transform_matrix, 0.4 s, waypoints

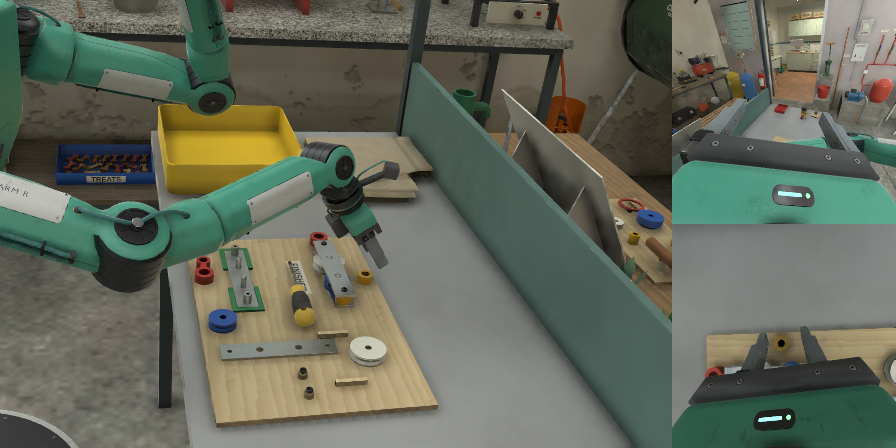R 783 149 918, 47 24 -85, 46 -89 0, 48. L 521 144 1378, 68 -73 -7, -73 -65 -22, 110. Camera 788 -1147 1665, -5 88 -48, 99 12 11
right matrix: 0.755 0.459 0.468 0.783 0.392 -0.888 0.240 0.149 0.526 0.002 -0.850 0.918; gripper: 0.048
left matrix: -0.116 -0.727 0.677 0.521 -0.201 -0.650 -0.732 0.144 0.973 -0.222 -0.071 1.378; gripper: 0.110

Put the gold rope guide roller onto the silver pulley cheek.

right matrix: 0.750 0.473 0.462 0.772 0.404 -0.881 0.246 0.157 0.524 0.003 -0.852 0.866
left matrix: -0.117 -0.726 0.677 0.522 -0.202 -0.650 -0.732 0.144 0.972 -0.223 -0.071 1.378
